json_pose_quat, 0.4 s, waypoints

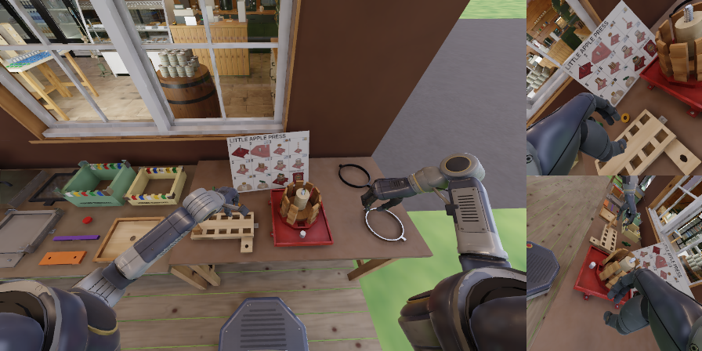R 410 -391 270, 1 0 -100, 26 97 0, 21, tips 15 29 124, 23 65 125, 7 65 125, -10 40 66, -22 39 59. L 456 108 207, 1 0 -100, -97 22 -1, 33, tips 15 -23 125, 24 -71 126, 7 -71 125, -10 -40 66, -22 -39 59. Base. Camera 111 -3 801, 65 -2 -76, -2 -100 0
{"right": {"position": [0.410, -0.391, 0.270], "rotation": [0.005, 0.129, 0.992, 0.000], "gripper": 0.021, "thumb": [0.015, 0.029, 0.124], "index": [0.023, 0.065, 0.125], "middle": [0.007, 0.065, 0.125], "ring": [-0.010, 0.040, 0.066], "little": [-0.022, 0.039, 0.059]}, "left": {"position": [0.456, 0.108, 0.207], "rotation": [0.003, -0.623, 0.782, -0.003], "gripper": 0.033, "thumb": [0.015, -0.023, 0.125], "index": [0.024, -0.071, 0.126], "middle": [0.007, -0.071, 0.125], "ring": [-0.010, -0.040, 0.066], "little": [-0.022, -0.039, 0.059]}, "base": [0.000, 0.000, 0.000]}

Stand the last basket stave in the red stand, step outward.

{"right": {"thumb": [0.015, 0.028, 0.124], "middle": [0.006, 0.065, 0.125], "little": [-0.022, 0.040, 0.059]}, "left": {"position": [0.450, 0.262, 0.170], "rotation": [0.000, -0.696, 0.718, 0.004], "middle": [0.006, -0.071, 0.125], "little": [-0.021, -0.039, 0.060]}}
